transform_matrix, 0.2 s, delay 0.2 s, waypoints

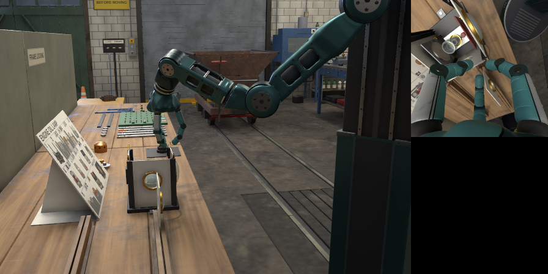R 318 -473 217, -4 4 -100, 16 99 3, 27, tips 0 -22 152, 19 11 152, -19 11 152. Base. Camera 1117 442 517, -71 -67 -23, -68 73 -1
matrix: -0.986 0.160 -0.043 0.318 0.158 0.987 0.036 -0.473 0.048 0.029 -0.998 0.217; gripper: 0.027; thumb: 0.000 -0.022 0.152; index: 0.019 0.011 0.152; middle: -0.019 0.011 0.152
base: 0.000 0.000 0.000

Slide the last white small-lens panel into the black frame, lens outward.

matrix: -0.984 0.168 -0.061 0.405 0.165 0.985 0.053 -0.405 0.068 0.042 -0.997 0.237
